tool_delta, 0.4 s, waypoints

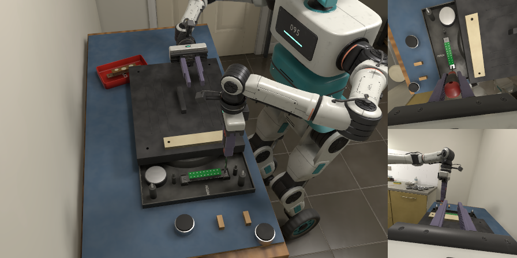R 11 794 933, 17 6 -98, -99 0 -17, 32. L 106 857 711, 0 100 -1, -11 1 99, 32. Base. Camera 1020, 1 74 67, 100 -1 0

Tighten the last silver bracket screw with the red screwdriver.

R500500500 L498501502500499611487 B500500500
